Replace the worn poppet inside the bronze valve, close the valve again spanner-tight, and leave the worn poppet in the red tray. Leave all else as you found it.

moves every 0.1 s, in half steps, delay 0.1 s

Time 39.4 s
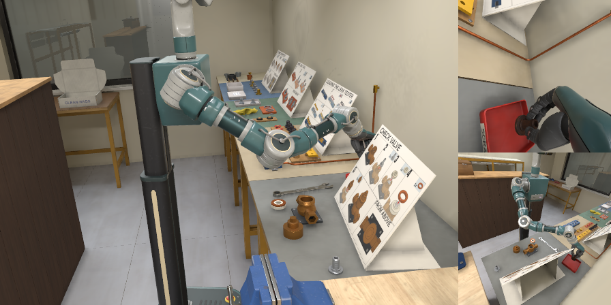C520 R623648611525595482557500582010t515533624i523557625m506560625r490542556l478542551e533610550

hold
R497498501
hold
R498498499
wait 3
R497510501
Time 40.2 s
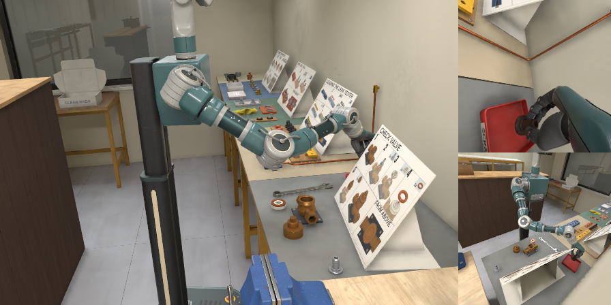C520 R623648611525595482557500582010t515533624i523557625m506560625r490542556l478542551e533610550

R497524501
R497540503
R497546503
R497544501
R497534501
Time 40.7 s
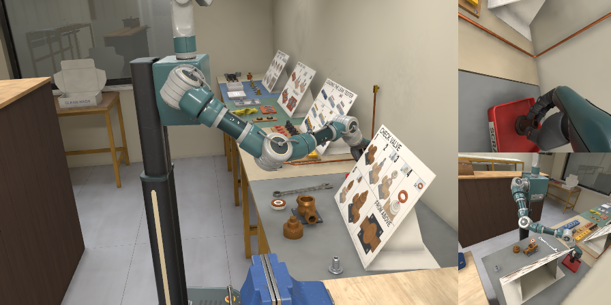C520 R623657611525595482557500582010t515533624i523557625m506560625r490542556l478542551e531612551

R499520502
R497512501
hold
R497504501
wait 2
R499500502
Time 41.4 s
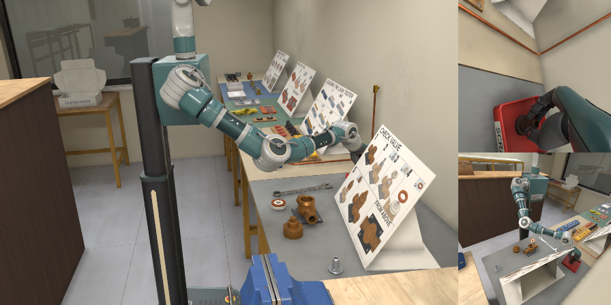C520 R623660611525595483557500582010t514534624i523557625m506560625r490542556l478542551e530614553

hold
hold
R497500501
R497498501
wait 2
Rt502511497i499496499m500494498r500501500
hold
R497502501t501505499i500498500m500497499
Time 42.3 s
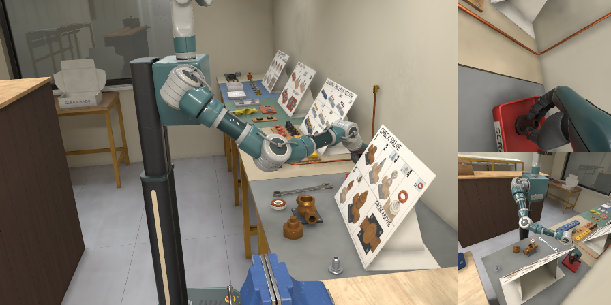C520 R623660611525595482557500582010t515534624i523557625m506560625r490543556l478542551e530613553

R497504501t499500500i500499500m500500499r500499500
R497506501t499499500i500501500m500501500
Rt500498500i500502500m500502500
R497502501t500498499i500503499m500502500
Rt500497500i500504500m500503500
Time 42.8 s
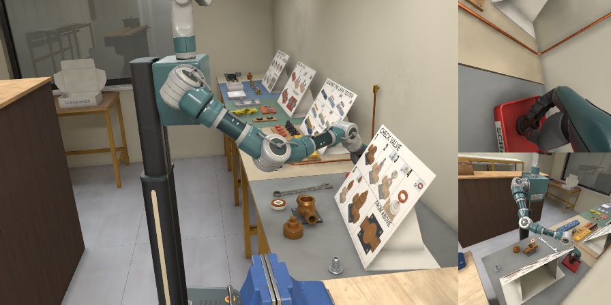C520 R623661611525595482557500582014t514532625i524559625m506562625r490542556l478542551e530614553

Rt500493500i500509500m500508500r500499504l500499503
Rm500506500
Ri500506500r500497505l501498506
Rr500499505
Rr500500504l500500503
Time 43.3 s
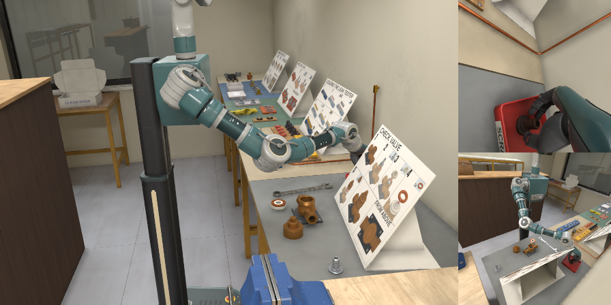C520 R623661611525595482557500582029t514525624i524568625m506569625r490540560l478540555e530614553

Rr500501503l500500502
Rt501500500r500500502l500500502
Rr500500502
R497492501
R497484501
R499470502
